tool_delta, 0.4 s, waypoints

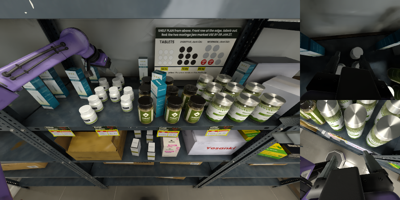R 394 253 169, -31 85 43, 82 0 58, 82. L -225 231 530, 18 78 60, 96 1 -29, 61. Base. Head 0 40. Camera 1553, 0 64 77, 100 0 0

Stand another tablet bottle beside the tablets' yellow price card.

R500499500 L502528531496490503500 B500500500
